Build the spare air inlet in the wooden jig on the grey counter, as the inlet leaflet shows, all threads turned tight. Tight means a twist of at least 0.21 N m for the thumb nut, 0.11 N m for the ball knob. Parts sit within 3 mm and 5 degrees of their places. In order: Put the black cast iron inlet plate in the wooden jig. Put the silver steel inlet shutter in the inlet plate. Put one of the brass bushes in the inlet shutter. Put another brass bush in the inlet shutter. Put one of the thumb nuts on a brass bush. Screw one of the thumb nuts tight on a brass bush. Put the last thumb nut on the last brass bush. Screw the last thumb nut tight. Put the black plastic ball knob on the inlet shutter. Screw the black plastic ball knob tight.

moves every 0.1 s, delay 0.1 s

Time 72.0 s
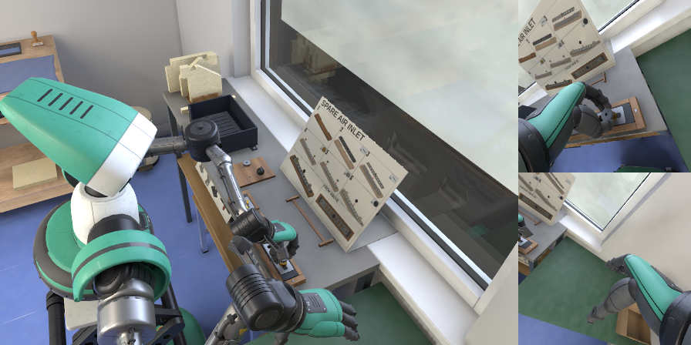C541 R517658336500600500592500538096t515488623i521606624m504606625r487607622l472604602e450677303 L513725422501600500423500436020t514472624i524438625m507437625r490457556l478458551e458673484

L503503503
L502503502
L501502502
L500502502
L499502502
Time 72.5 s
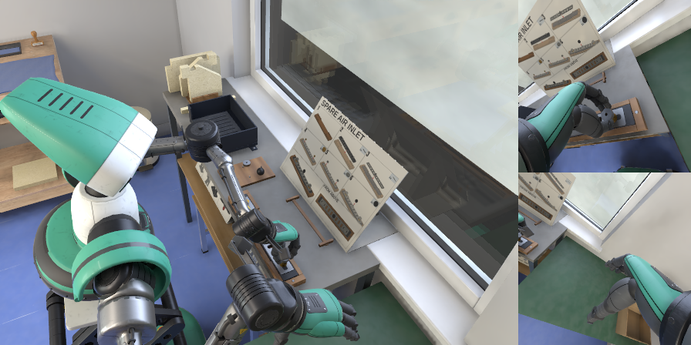C541 R517658336500600500592500538096t515488623i521606624m504606625r487607622l472604602e450677303 L514726423501600500423500436020t515472624i524438625m507437625r490457556l478458551e457674485

L499502501
L500502501
L500502500
L500502500t502490497
L500503500
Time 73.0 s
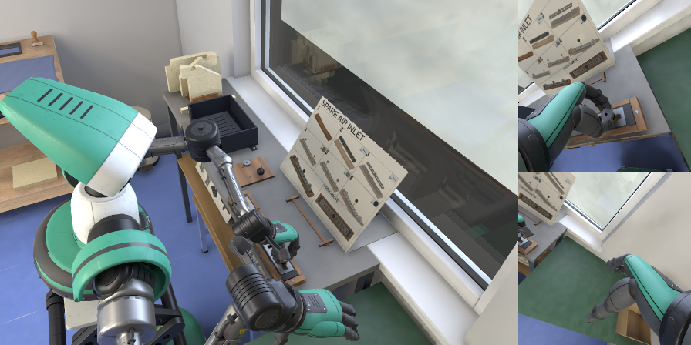C541 R517658336500600500592500538096t515488623i521606624m504606625r487607622l472604602e450677303 L514727424501600500423500437020t515472624i524438625m507437625r490457556l478458551e457674485

hold
L500502500
hold
L501502500
L500500500t501488497m499506498
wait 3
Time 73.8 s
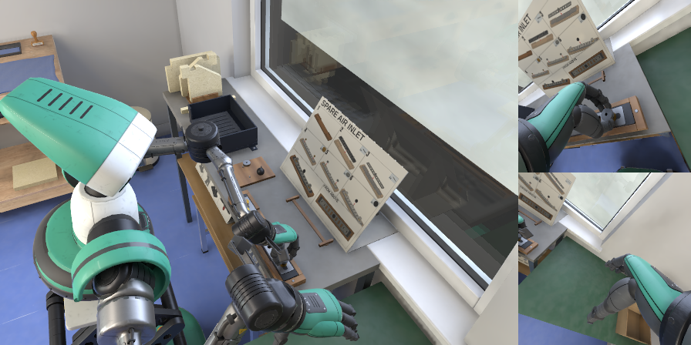C541 R517658336500600500592500538096t515488623i521606624m504606625r487607622l472604602e450677303 L514728424501600500423500437020t515472624i524438625m506437625r490457556l478458551e457675485

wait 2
L501500500500511500500
L501500500501524500500t501487497i499504499
L501500501501540500500t501485497i499505499m500507498
L500500500500552500500t501483495i499506498m500508497e488498543
L500500500500558501500t501481495i499506498
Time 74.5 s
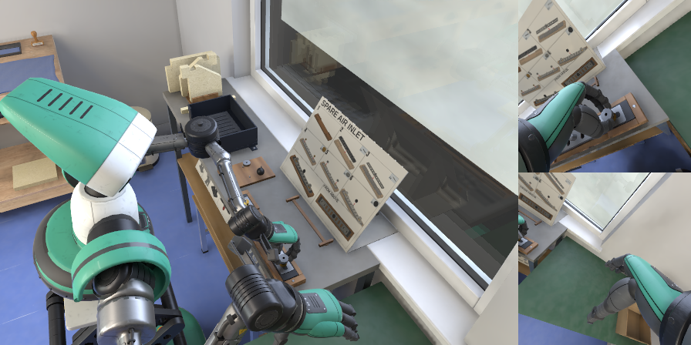C541 R517658336500600500592500538096t515488623i521606624m504606625r487607622l472604602e450677303 L514728423500600500405501470019t516472624i524439625m506438625r490457556l478458551e455674497

L500500501500559500500t501480494i499507498m500509496
L500500501500557500500
L500500501500554500500t500481494e489505522
L500501500500552500500
L501500500499551500500
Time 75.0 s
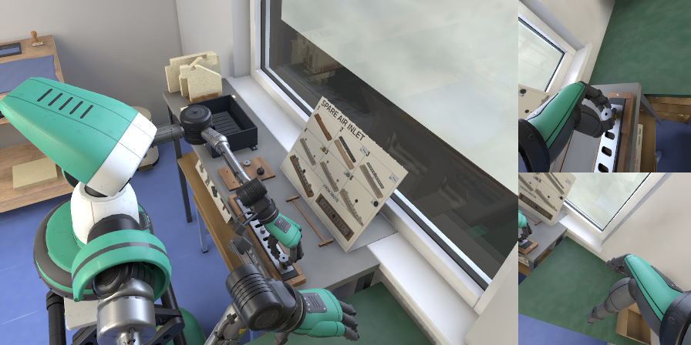C541 R517658336500600500592500538096t515488623i521606624m504606625r487607622l472604602e450677303 L513728423500600501421499561019t517471624i524438625m506437625r490457556l478458551e449677510

L501500501499550500500
L501501501499552500500
L500501501500554500500e514512469
L500501501500557501500t498482494
L500500500500557501500e518491445
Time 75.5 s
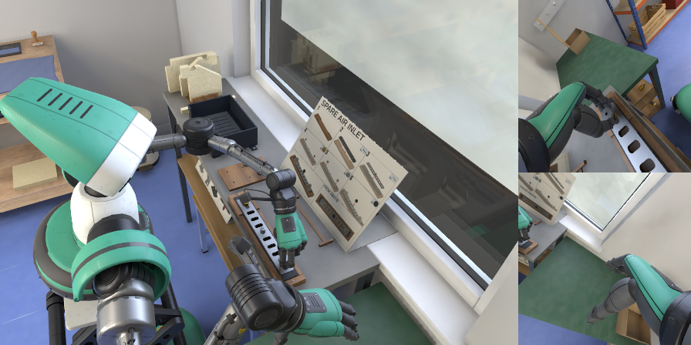C541 R517658336500600500592500538096t515488623i521606624m504606625r487607622l472604602e450677303 L513728423501600500488500599018t517471624i524438625m506437625r490457556l478458551e452685504

L500500500500552501500
L501500500501546500500
L500500500501538500500
L499500500500523500500
hold
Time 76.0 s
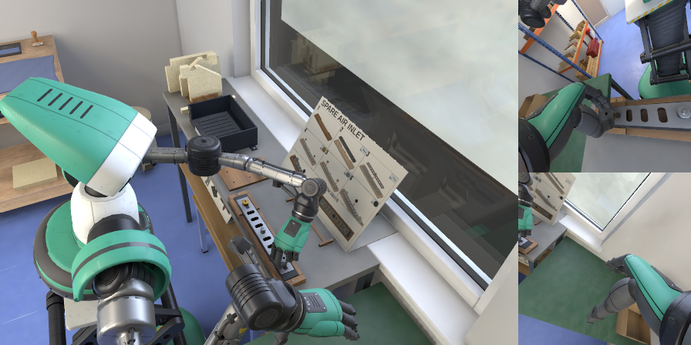C541 R517658336500600500592500538096t515488623i521606624m504606625r487607622l472604602e450677303 L513728424500600500566500576018t517471624i524438626m506437625r490457556l478458551e458681475

hold
Lt497482495
Lt497487496i499505498m499507497
L500499499t497488497m500507498
Lt498487496
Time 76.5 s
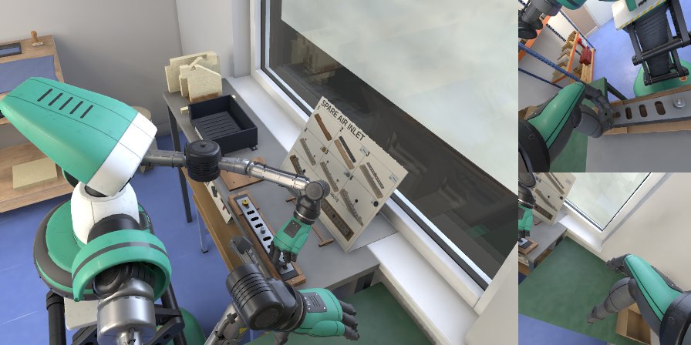C541 R517658336500600500592500538096t515488623i521606624m504606625r487607622l472604602e450677303 L513728424500600500571500570019t515472624i524438625m506437625r490457556l478458551e458681471

Lt498485495m500508497
L500498500t499483494i499507498m499509496
Lt499482494m499510496
L500497499
L500500499
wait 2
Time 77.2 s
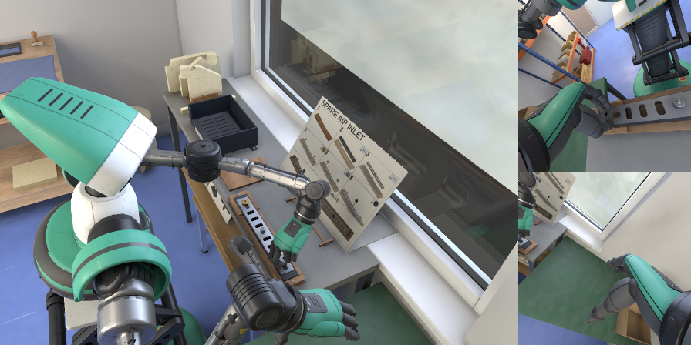C541 R517658336500600500592500538096t515488623i521606624m504606625r487607622l472604602e450677303 L513728424500600500571500570019t515471624i524438625m506436626r490457556l478458551e458681471

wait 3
Lt499491498i499504499m500505498
L500500499500498500500t501500500i500501500m500501500
L500500499500489500500t500501500i500499500m500499500e500499522
L500500500500478500500t500501500i500498500m500498500
L501500501500463500500t499501500i500497500m500497500
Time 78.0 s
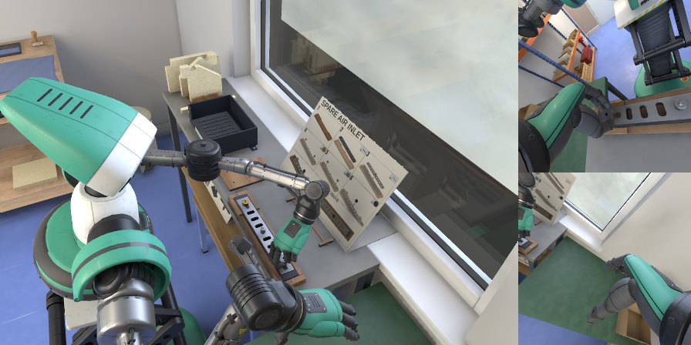C541 R517658335500600500592500538096t515488623i521606624m504606625r487607622l472604602e450677303 L513728423500600500564500577022t516474624i525437625m506436626r490457556l478458551e458681479

L500500501500452500500t500502500i500497500m500497500
L500500501499445499500t500504500i499493500m500495500r500501504l500501503
L499499500499444499500t500503500e481491556
L500499500498446499500t500501500i499496500r500502507l501502506
L500499500498449499500l500501503
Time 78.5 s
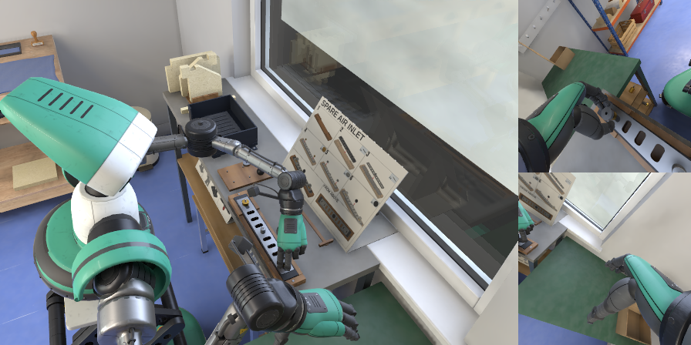C541 R517658336500600500592500538096t515488623i521606624m504606625r487607622l472604602e450677303 L513728424500600501486499599032t515477624i524429625m506430626r490458559l478459554e451679506

L500499500499452499500i500501500r500499503l500500503e490464515
L500499500499454499500r500500502l500500502
L500499500499454500500r500500502e499483498
L499500499499451500500e504506494
L500499499499447500500r500501501l501500501
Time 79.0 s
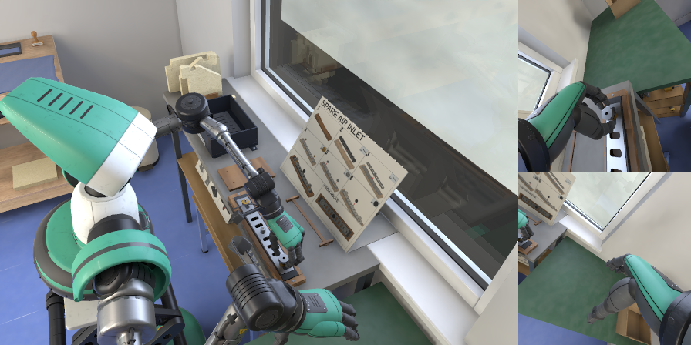C541 R517658336500600500592500538096t515488623i521606624m504606625r487607622l472604602e450677303 L513728424500600501423500564032t515477624i524430625m506429626r490459564l478460558e449667510

L501499500500445499500r500501501
L501499500500444499500
L501499499500443499500l500501501e516508458
L500499499500443500500t500497500i500504500m500504500e516525454
L499500500500443501500t500496500i500505500m500506500
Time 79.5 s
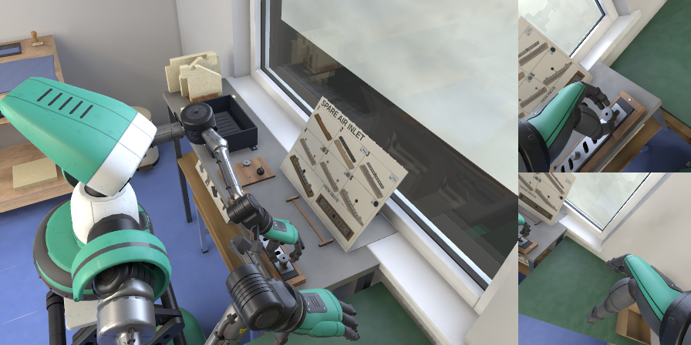C541 R517658336500600500592500538096t515488623i521606624m504606625r487607622l472604602e450677303 L514728424501600499403501477032t515477624i524430625m506429626r490460566l479460559e454669497

L499501500500448501500t500496500i500505500m500506500
L499500500501467501500t500501500i500505500m500506499
L498500500501486501500i500505500m500506500
Li500506500m500501499
Lt500499500i500502500m500502499
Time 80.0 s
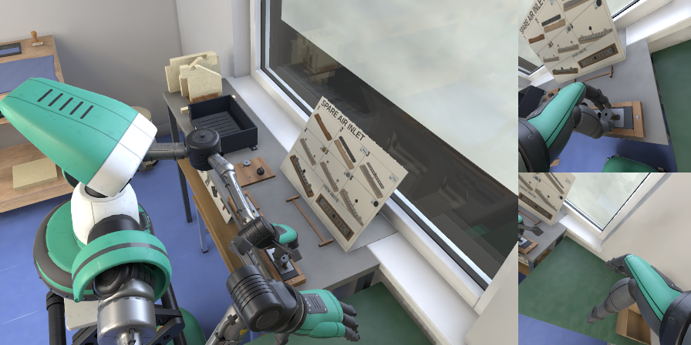C541 R517658335500600500592500538096t515488623i521606624m504606625r487607622l472604602e450677303 L514728424501600500439500420023t515475624i524438626m506436626r490460566l479461560e458677479

Lt500494499i499503499m500504498r500500499l500500499
L499500499500503501500t501489498i499504498m500506498r500500497l501500498
L499500499500519501500t501487497i499506497m500508497l501500497
L499500500500539500500t501489497r500500497
L499500501500553500500t500491498i499506498r500500497l501500497
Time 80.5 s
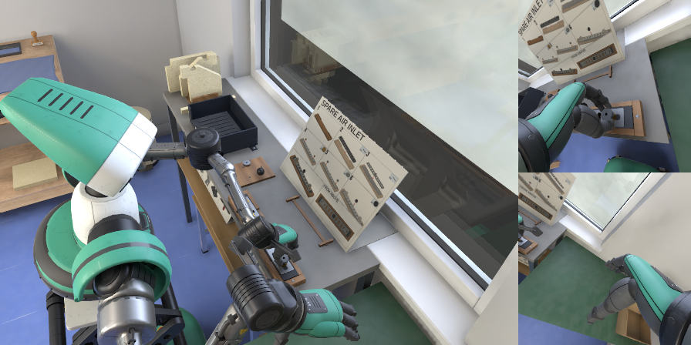C541 R517658335500600500592500538096t515488623i521606624m504606625r487607622l472604602e450677303 L514728423500600500433500426020t515472624i524439625m507436626r490460564l479461558e458677481

L499499501501558500500t500493499i499505499m499507498r500500497e487496552
L499499500501560500500t499492498i499506499r500500497l500500498
L499500501500560500500t499490498r500500497l500500498e483503544
L499500501500558500500t498489497i499507498m500508497l500500498
L499500502500555500500r500499498l500499498e487504526
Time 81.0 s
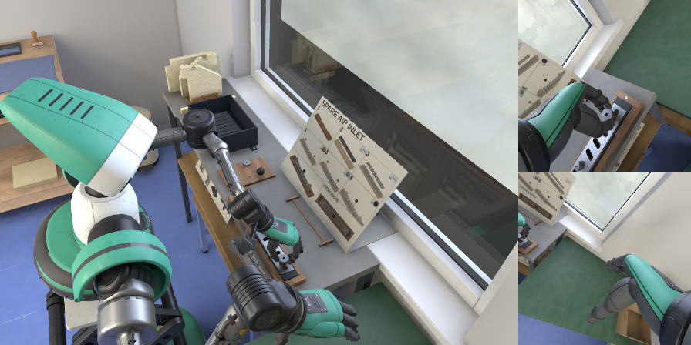C541 R517658335500600500592500538096t515488623i521606624m504606625r487607622l472604602e450677303 L513728423500600501403500524019t517472624i524439626m506437626r491460559l479461554e451677507

L500500502500552501500
L500500502499550501500l500499499
L501500502499549501500r499499499l500499499
L501500502500550500500
L501500502500551501500e512513473
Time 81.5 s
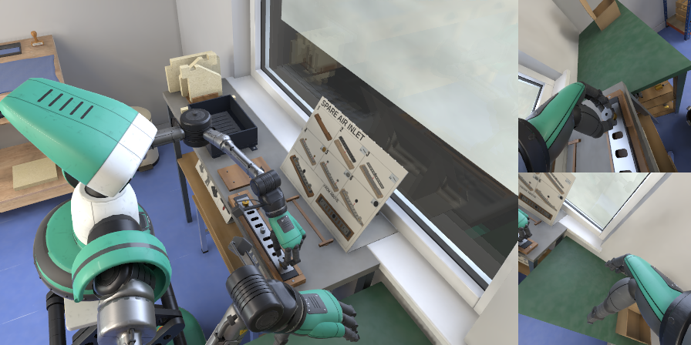C541 R517658335500600500592500538096t515488623i521606624m504606625r487607622l472604602e450677303 L513728423500600501449500586019t516472624i524439625m506437626r490459557l479460552e449682510

L501500502500555501500t498489497r500499499l500499499
L501501501500558501500e519494447
L501501501500553501500
L501500501501545501500r500498499
L501501501501540501500t497490497m500507497r500499500
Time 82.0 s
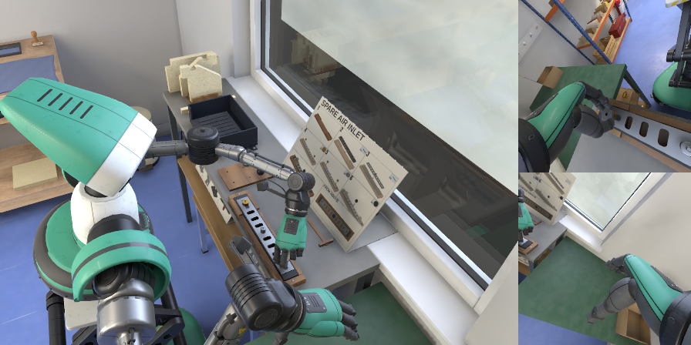C541 R517658336500600500592500538096t515488623i521606624m504606625r487607622l472604602e450677303 L513728424501600500544500590019t517472624i525439625m506437626r490458556l478458551e458683484

L501500500501529501500t499495499i499503499m500504499
Lt500501500i500501500m500501500r500501500
L501500500500497500500t500501500i500499500m500499500r500501500
L500500501500484500500t499502500i500499500m500498500e500502532
L500500502500470500500t499502500i500498500m500498500
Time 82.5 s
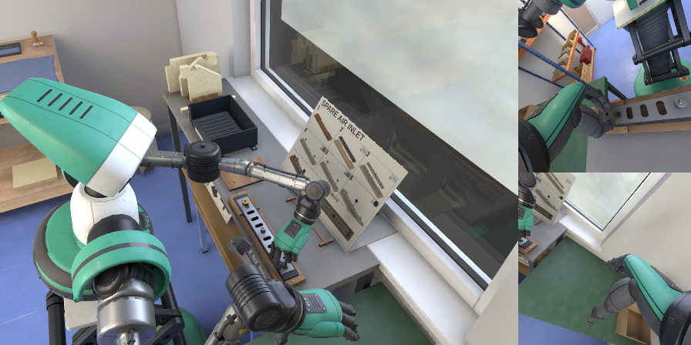C541 R517658335500600500592500538096t515488623i521606624m504606625r487607622l472604602e450677303 L514728424501600500567500574022t517474624i525437626m507436626r490458556l478458551e458681476

L500500501500457501500t499503500i500497500m500497500
L499500501499448500500t499503500i499493499m500494499r500501502l500500503e487503566
L499499500499444500500t499501500i499493499r500501506l500501503
L498499500498444500500i499496499m500497499r500501505l501502506e482485550
L498499499498447500500t499500500i499500500l500501503
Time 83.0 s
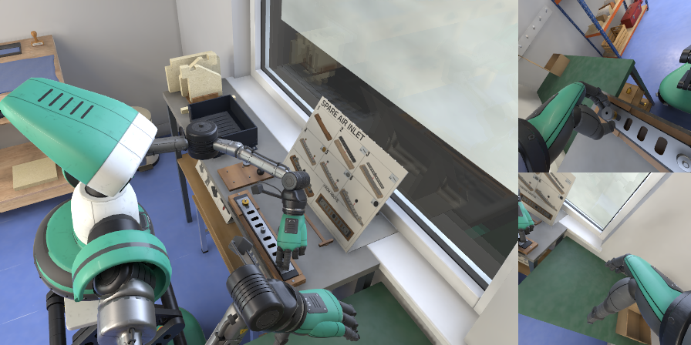C541 R517658336500600500592500538096t515488623i521606624m504606625r487607622l472604602e450677303 L514728424501600502505498600032t516477624i524430625m507430625r490459558l478459553e454682500

L498499499498450500500m500501500r500500502
L499499499498453500500r500500502l500500502e492463509
L499499499499454500500e496471501
L500499500499452500500r500500502e501493496
L500500499499449500500r500500502l500500501
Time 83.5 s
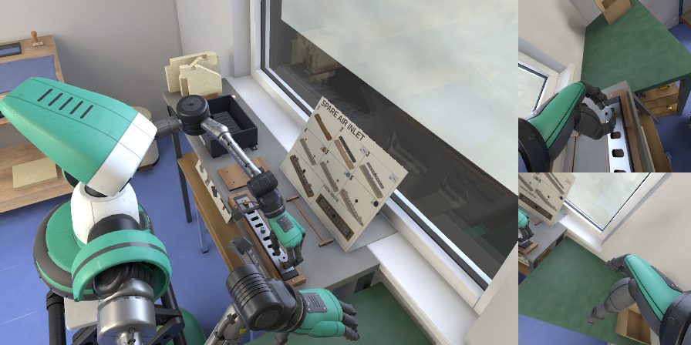C541 R517658336500600500592500538096t515488623i521606624m504606625r487607622l472604602e450677303 L513728424500600500428500570032t515477624i523430625m507430625r490459563l478460557e449668510

L501499500499446499500r500500502l500500501
L500499499500445499500r500500502
L500500499500444500500
L501500499501443500500l501501501e517519455
L501500500501443500500t500496500i500504500m500505500e516529451
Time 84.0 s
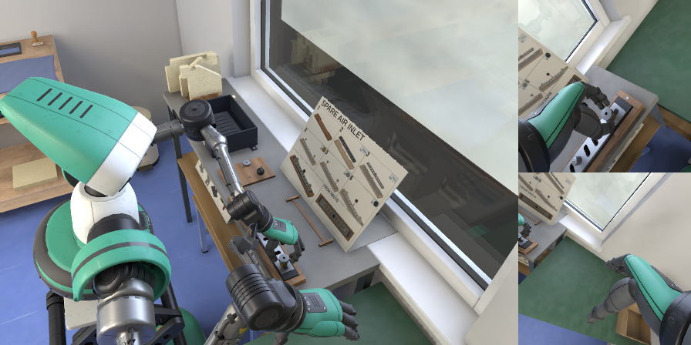C541 R517658336500600500592500538096t515488623i521606624m504606625r487607622l472604602e450677303 L513728424501600499403500477032t515477624i523430625m507430625r490460566l478460559e455669494

L499501500500443501500
L498500500500456501500t500496500i500504500m500505500
L497500499501477501500t500496500i500504500m500505500
L498500500t500496500i500504500m499500500
Lt500496500i500504500
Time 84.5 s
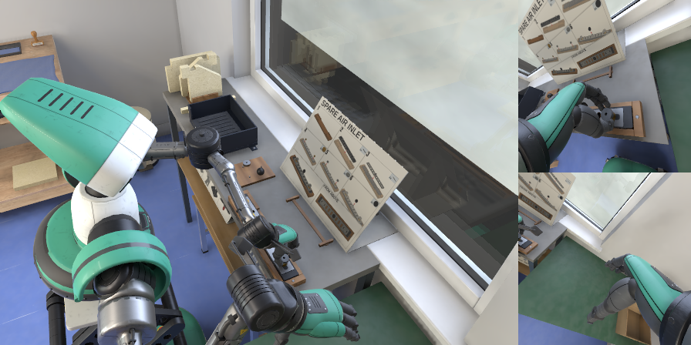C541 R517658335500600500592500538096t515488623i521606624m504606625r487607622l472604602e450677303 L514728423501600500439501421022t515472624i523435625m507434626r490460566l479461560e458676479

Lt500499500i500501500m500503499
L499500500500505501500t500494498i500502499m500506498r500500498l500500499
L499500500500523501500t500491498i499504499m500507498r500500497l501500497
L499500500500542500500t500490497i499505498e494492540
L499500501500554500500t499493498i499504499r500500497l501500497
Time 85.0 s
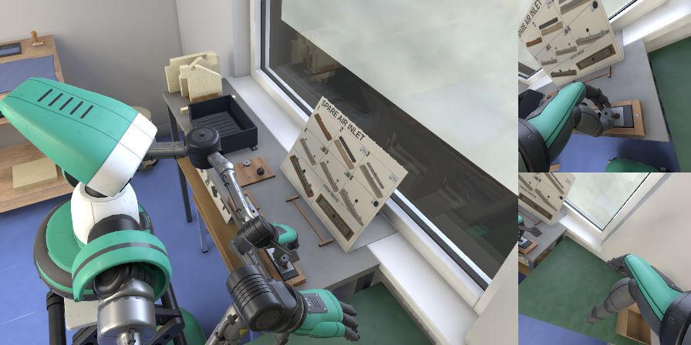C541 R517659335500600500592500538096t515488623i521606624m504606625r487607622l472604602e450677303 L513728423500600500425500434020t516470624i524436625m506435625r490460564l479461558e457675487

L499500501500558500500r500500497l500500497
L499500500500560500500t499491498i499504499m500506498e484502549
L499500500500560500500t499490497i499505499m500507498r500500497l500500498
L499500501500557500500t499489497l500499498
L499500501500553500500r500500497e489506522
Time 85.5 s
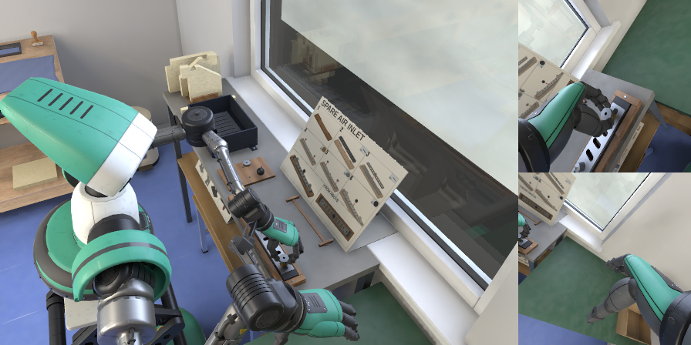C541 R517658336500600500592500538096t515488623i521606624m504606625r487607622l472604602e450677303 L513728424500600501404500528019t516470624i523437625m506435625r491460560l479461554e450676508

L499500501500550500500l500499498
L500500501499549500500r499499498
L500500501499549501500
L500500501500550501500
L500500501500552501500t499490497i500505498r500499499l500499499e513515472
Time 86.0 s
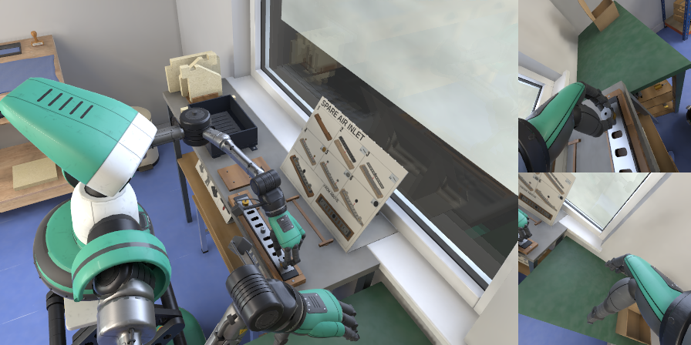C541 R517658336500600500592500538096t515488623i521606624m504606625r487607622l472604602e450677303 L513728424500600500458500591019t516470624i523437625m506435626r490459557l479460552e450683508

L500501500500555500500e517505460
L500501500500558500500e519493448
L500500500500554500500t498489497r500498499l500499500
L501500500501548500500
L500500500501540500500t499491497i499503499m500505498r500499500
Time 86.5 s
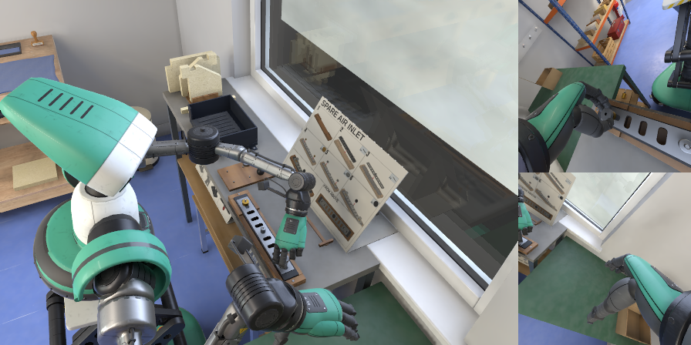C541 R517658336500600500592500538096t515488623i521606624m504606625r487607622l472604602e450677303 L513728424500600499547501588019t516471624i524438625m506436626r490457556l478458551e458683483

L499500500501525500500t500497500i500501500m500502500r500501500
L499500500501508500500t500501500i500499500m500499500l500501500
L500500500502492499500i500498500m500498500r500501500e500498515
L500500501501479499500t500501500i500497500m500497500
L500500501500463499500t500501500i500497500m500497500
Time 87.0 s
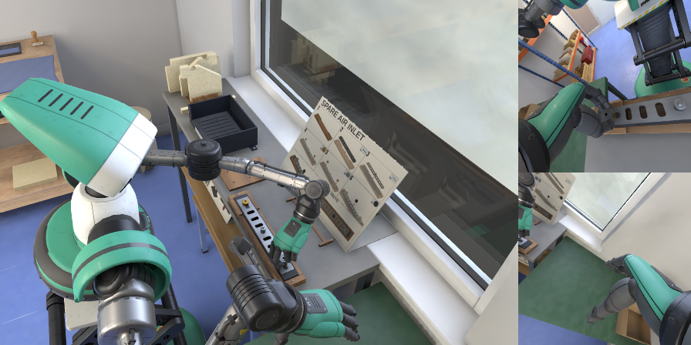C541 R517658335500600500592500538096t515488623i521606624m504606625r487607622l472604602e450677303 L513728424500600500567500574022t516473624i524437625m506435626r490458556l478459551e458681475

L500500501499451500500t500503500i500497500m500496500e488504566
L500499500499445500500
L499499500499444499500i500498500r500501502l501500501
L499499499499446499500i500498501m500499500r500501504l501501503e483481541
L500499499499449499500t499501500i500498501r500501503
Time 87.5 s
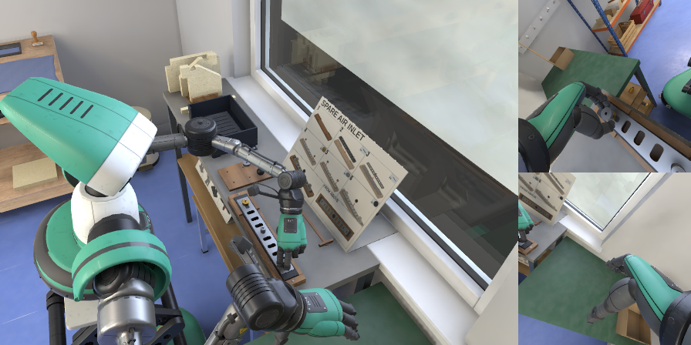C541 R517658336500600500592500538096t515488623i521606624m504606625r487607622l472604602e450677303 L513729424500600501495499600030t516476624i524433625m506430626r490459557l478459551e453681503

L500499499499451499500r500501506l501501505
L499499500499453499500i500499500l500501504
L499499500499454499500r500500504e498482499
L500499500499452499500r500500502l500500502e504497492
L501499499499448499500r500500502
